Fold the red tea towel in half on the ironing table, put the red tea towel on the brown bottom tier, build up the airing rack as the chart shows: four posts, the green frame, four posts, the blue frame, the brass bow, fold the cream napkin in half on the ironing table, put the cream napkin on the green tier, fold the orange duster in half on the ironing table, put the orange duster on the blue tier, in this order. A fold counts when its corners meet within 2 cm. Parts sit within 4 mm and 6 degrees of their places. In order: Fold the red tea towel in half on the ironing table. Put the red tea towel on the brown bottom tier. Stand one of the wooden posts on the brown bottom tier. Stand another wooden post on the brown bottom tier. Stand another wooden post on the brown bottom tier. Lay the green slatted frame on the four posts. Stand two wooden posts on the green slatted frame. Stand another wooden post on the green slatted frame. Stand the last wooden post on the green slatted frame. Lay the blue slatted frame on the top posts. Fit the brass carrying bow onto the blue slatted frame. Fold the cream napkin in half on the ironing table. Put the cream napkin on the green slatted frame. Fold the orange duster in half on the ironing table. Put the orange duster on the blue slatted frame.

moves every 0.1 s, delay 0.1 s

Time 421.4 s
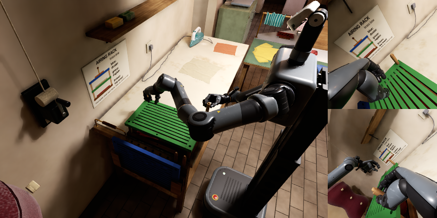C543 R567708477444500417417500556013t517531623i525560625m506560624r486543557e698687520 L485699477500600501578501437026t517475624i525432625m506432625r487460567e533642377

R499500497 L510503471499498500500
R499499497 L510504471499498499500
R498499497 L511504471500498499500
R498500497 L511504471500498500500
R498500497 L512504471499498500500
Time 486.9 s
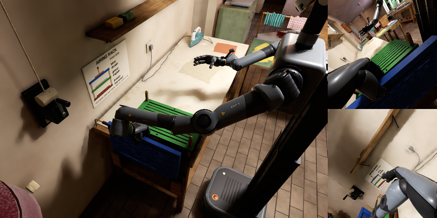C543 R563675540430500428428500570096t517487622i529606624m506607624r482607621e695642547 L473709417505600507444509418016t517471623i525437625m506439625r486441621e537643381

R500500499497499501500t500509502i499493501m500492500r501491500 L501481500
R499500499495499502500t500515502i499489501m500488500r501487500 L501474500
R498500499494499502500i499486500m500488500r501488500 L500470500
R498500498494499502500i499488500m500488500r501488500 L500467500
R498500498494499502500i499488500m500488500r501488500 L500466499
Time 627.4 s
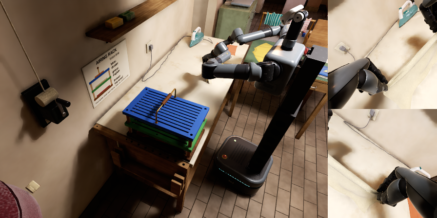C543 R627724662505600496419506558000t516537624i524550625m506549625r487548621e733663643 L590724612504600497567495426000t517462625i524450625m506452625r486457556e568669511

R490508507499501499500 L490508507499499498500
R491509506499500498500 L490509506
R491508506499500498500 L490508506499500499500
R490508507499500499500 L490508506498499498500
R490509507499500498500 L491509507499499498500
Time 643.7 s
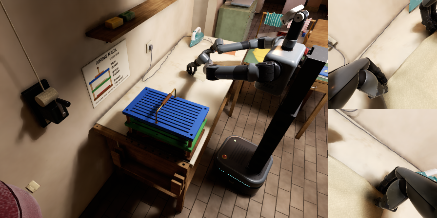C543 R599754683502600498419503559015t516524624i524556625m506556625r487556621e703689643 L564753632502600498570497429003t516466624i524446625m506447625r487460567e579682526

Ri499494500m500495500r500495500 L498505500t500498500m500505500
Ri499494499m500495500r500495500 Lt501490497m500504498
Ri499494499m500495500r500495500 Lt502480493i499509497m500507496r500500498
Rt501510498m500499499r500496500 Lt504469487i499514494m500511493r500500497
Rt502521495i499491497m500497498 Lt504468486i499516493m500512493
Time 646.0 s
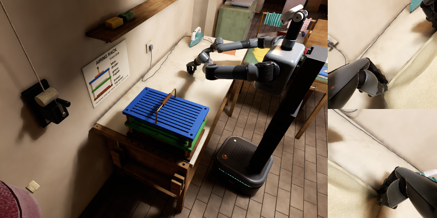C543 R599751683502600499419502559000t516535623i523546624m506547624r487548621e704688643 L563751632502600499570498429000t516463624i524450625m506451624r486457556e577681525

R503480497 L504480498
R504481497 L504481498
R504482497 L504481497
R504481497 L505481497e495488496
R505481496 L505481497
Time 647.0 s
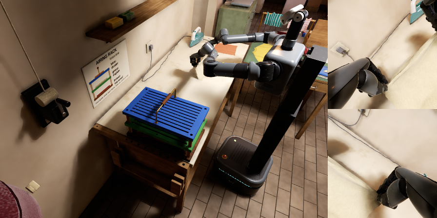C543 R604730679501600499419501559000t516535623i523546624m506547624r487548621e712679646 L569730629501600499570498429000t516462624i524450625m506451624r486457556e572672521

R506482495 L507482496
R507482495 L507482496
R506482496e508487502 L506483496e498489498
R506485496 L506484496
R505488497 L505487497
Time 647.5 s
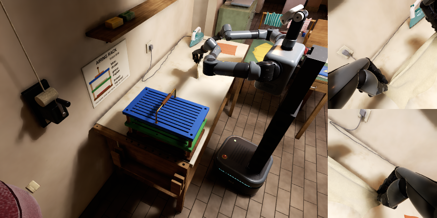C543 R608719677501600499419501559000t516535623i523546624m506547624r487548621e717672647 L573719626501600499570498429000t516462624i524450625m506451624r486457556e570666518

R503491497 L503491498
R502494499 L502495499
L501498499
hold
hold
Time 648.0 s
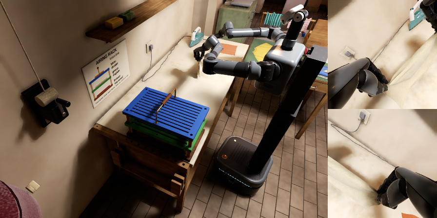C543 R609715676502600499419502559000t516535623i523546624m506547624r487548621e718671647 L574716625501600499570498429000t516462624i524450625m506451624r486457556e570665518

hold
hold
hold
hold
hold
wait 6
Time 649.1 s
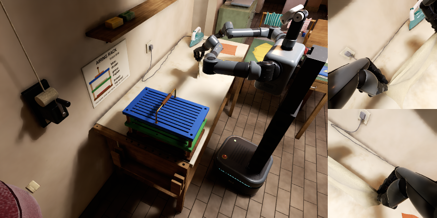C543 R609716676502600499419502559000t516535623i523546624m506547624r487548621e718671647 L574716625501600499570498429000t516462624i524450625m506451624r486457556e570665518

hold
hold
hold
hold
hold
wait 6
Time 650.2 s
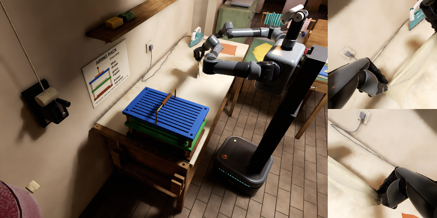C543 R609716676502600499419502559000t516535623i523546624m506547624r487548621e718671647 L574716625501600499570498429000t516462624i524450625m506451624r486457556e570665518

hold
hold
hold
hold
hold
hold
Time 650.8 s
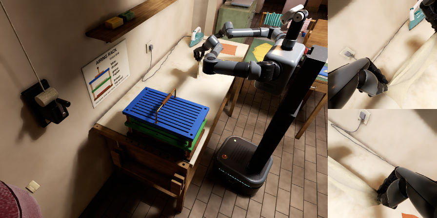C543 R609716676502600499419502559000t516535623i523546624m506547624r487548621e718671647 L574716625501600499570498429000t516462624i524450625m506451624r486457556e570665518

hold
hold
hold
hold
hold
hold
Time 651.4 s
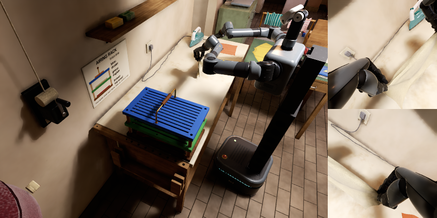C543 R609716676502600499419502559000t516535623i523546624m506547624r487548621e718671647 L574716625501600499570498429000t516462624i524450625m506451624r486457556e570665518

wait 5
Lm500513492
hold
hold
hold
hold
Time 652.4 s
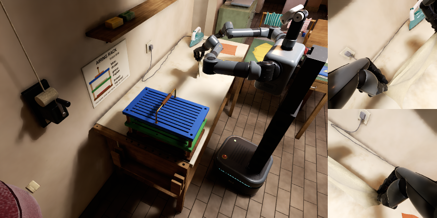C543 R609716676502600499419502559000t516535623i523546624m506547624r487548621e718671647 L574716625501600499570498429000t516462624i524450625m506451624r486457556e570665518

hold
hold
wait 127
R502499502498502505500 L505499501499503505500
R504499505496503509500 L510499502497506510500
R505499507495504510500 L513499502496507512500
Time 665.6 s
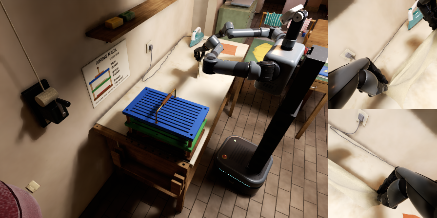C543 R610715677495600496420498561000t516535623i523546624m506547624r487548621e721671646 L576716625494600497567502426000t516462624i524450625m506451624r486457556e571664520

R505500507495504511500t505527489 L512499502496507512500
R505500506495504511500 L512500502496508511500
R504499506495504511500 L511500501496508511500
R503500505495504511500 L511500501496507511500
R504501505495503510500 L512500502496507511500
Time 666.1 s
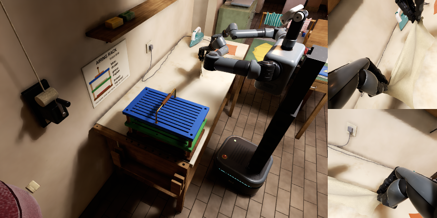C543 R611715679476596489426489566000t516536623i523547624m506547625r487548621e728671644 L581715626473596493556509417000t516462624i524450625m506451624r486457556e572663524

R505501506495503510500 L512500502496507511500e505493510
R504500506496504511500 L512501502496507511500e506492512
R504500505496504511500 L511500502496507512500
R504500505495504511500 L511500501496507511500
R504501505495504510500 L511501501496507511500
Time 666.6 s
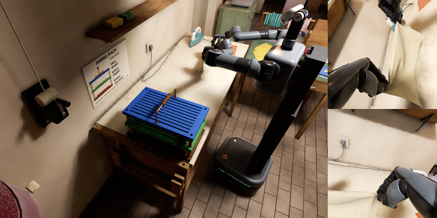C543 R613715682456588483434480572000t516536623i523547624m506547625r487548621e734672642 L586715627452587491542514410000t516462624i524450625m506451624r486457556e576659530

R503500505495504510500 L512501502496507511500
R504501506495504511500 L511500502496507511500
R504501505495504511500 L511501501496508511500
R503501504495503510500 L511501501496508512500
R503501504496503510500 L511501502496507511500
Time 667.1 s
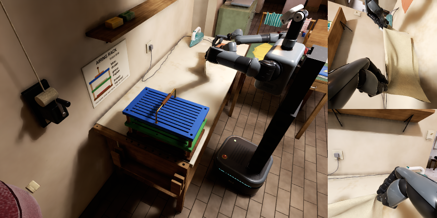C543 R614715685437575479444475579000t516536623i523547624m506547625r487548621e740679638 L593715628431572494523514404000t516462624i524450625m506451624r486457556e580657536

R504501505496504511500 L511501502496507511500
R504501505495504511500 L511501502496507511500
R503501505495504511500 L511501501496507511500e509493510
R503501504495504511500 L511501501496507511500
R503501504495504510500 L511500501496507512500
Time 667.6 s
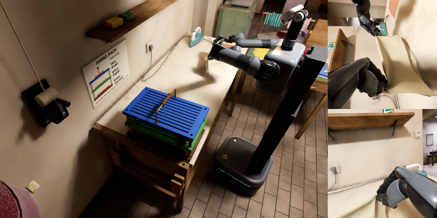C543 R615715687421558478456472585000t516536623i523546624m506547625r487548621e742691632 L598715629417556500508511401000t516462624i524450625m506451624r486457556e585655541

R503501504495504510500 L511501501496507512500
R503501504496504511500 L511501502496507511500
R503502504496504511500 L510501502496507511500
R503502504495503511500 L510501501496507511500
R503501504495503511500 L510502501496507511500
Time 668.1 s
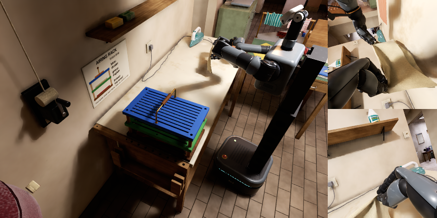C543 R616715689411541480467471590000t516536623i523546624m506547625r487548621e741700627 L603715630408538507494504400000t516462624i524450625m506451624r486457556e589653545

R502501504495504510500 L511502502496507511500
R502501504495504510500 L511501502496508511500e512493509
R503501503495504511500 L510501501496508511500
R503501503495504511500 L510501501496507511500
R502502503496504510500t505527488 L510501501496507511500
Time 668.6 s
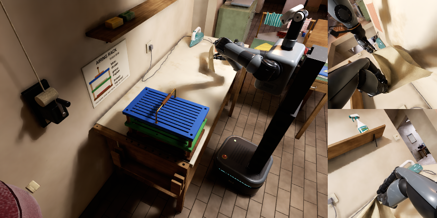C543 R618715692403518484480475595000t516536623i523546624m506547625r487548621e738711619 L610715632403517520479493403000t516462624i524450625m506451624r486457556e596651551

R502501503496504510500 L510501502496507511500
R502501503495503511500 L509501502496507511500
R502501503495503510500 L509501501496507511500
R501501502497502506500 L506500501
L502500500499501502500
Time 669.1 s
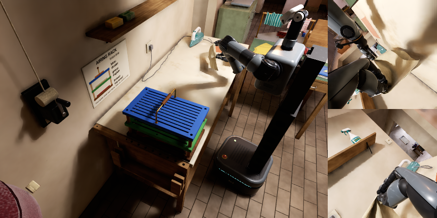C543 R619715693401500489489479597000t516536623i523546624m506547625r487548621e734716615 L614715633405500531470483406000t516462624i524450625m506451624r486457556e601649553

hold
hold
hold
hold
hold
hold
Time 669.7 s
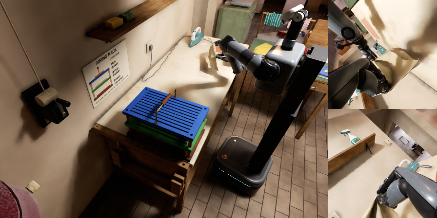C543 R619715693401500489489479597000t516536623i523546624m506547625r487548621e734716615 L614715633405500531470482406000t516462624i524450625m506451624r486457556e601649553

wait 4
B500500501
B500500505
B500500513
B500500523
R499499499 B500500533
R498499499 B500500540
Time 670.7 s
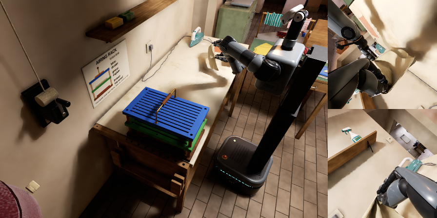C543 R611715690401500484484479597000t516536623i523546624m506547625r487548621e728716618 L609715630404500526474482405000t516462624i524450625m506451624r486457556e599649548

L499500498 B500500547
R499500499 B500500553
B500500560
L499500499 B500500565
B500500570
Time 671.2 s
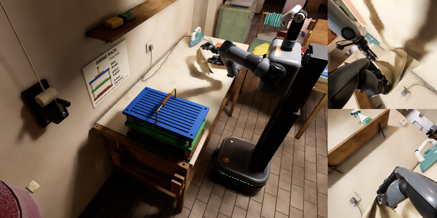C543 R582715673406500467468479592000t516536623i523546624m506547625r487548621e711716623 L591715614400500509491482402000t516462624i524450625m506451624r486457556e595649533

R499500499 B500500575
B500500578
B500500580
B500500581
B500500582
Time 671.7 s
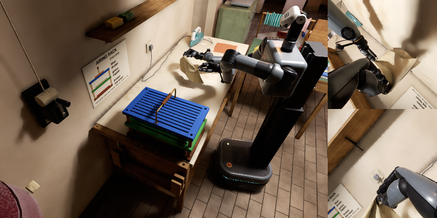C543 R542715637419500442443479579000t516536623i523547624m506547625r487548621e681716625 L568715583402500481519482403000t516462624i524450625m506451624r486457556e595649507

B500500582
B500500580
B500500577
B500500573
B500500569
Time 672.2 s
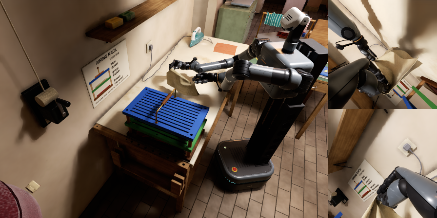C543 R512715582442500418420479556000t516536623i523547624m506547625r487548621e645717615 L554715539414500450550482415000t516462624i524450625m506451624r486457556e606649474

B500500564
B500500558
R501499501 B500500550
B500500543
L501500501 B500500535
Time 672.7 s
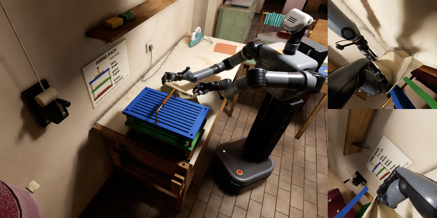C543 R503715545460500408410479539000t516536623i523547624m506547625r487548621e628717606 L553715511426500433566482427000t516462624i524450625m506451624r486457556e615649460

R500500502 B500500528
B500500519
L500499501 B500500510
R500500502
hold
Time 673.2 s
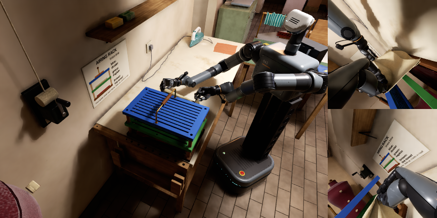C543 R501715527469500405407479530000t516536623i523547624m506547625r487548621e620716600 L554715499433500426573482434000t516462624i524450625m506451624r486457556e621649454

L501500501
hold
hold
hold
hold
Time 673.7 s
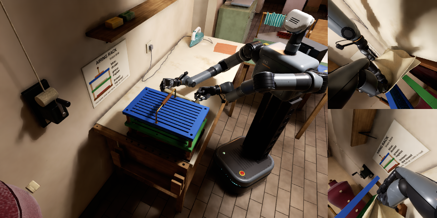C543 R501715528469500405407479530000t516536623i523547624m506547625r487548621e620716601 L554715499433500426573482434000t516462624i524449625m506451624r486457556e621649454

hold
hold
hold
hold
hold
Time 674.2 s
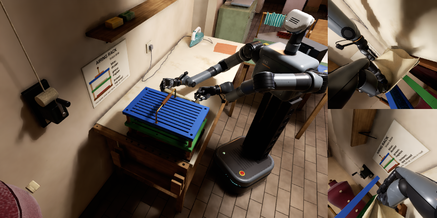C543 R501715528469500405407479530000t516536623i523547624m506547625r487548621e620716601 L554715499433500426573482434000t516462624i524449625m506451624r486457556e621649454

hold
hold
hold
hold
hold
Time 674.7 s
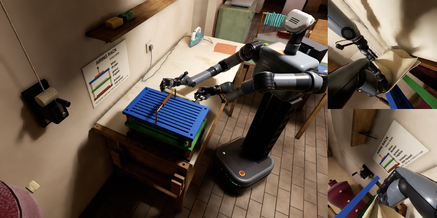C543 R501715528469500405407479530000t516536623i523547624m506547625r487548621e620716601 L554715499433500426573482434000t516462624i524449625m506451624r486457556e621649454

hold
hold
hold
hold
hold
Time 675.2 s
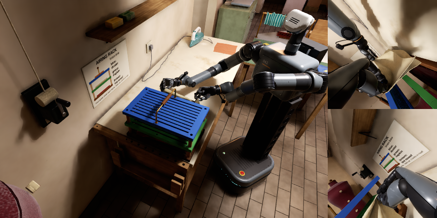C543 R501715528469500405407479530000t516536623i523547624m506547625r487548621e620716601 L554715499433500426573482434000t516462624i524449625m506451624r486457556e621649454

hold
hold
hold
hold
hold
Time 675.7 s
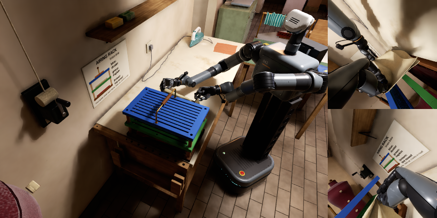C543 R501715528469500405407479530000t516536623i523547624m506547625r487548621e620716601 L554715499433500426573482434000t516462624i524449625m506451624r486457556e621649454

hold
hold
hold
hold
hold
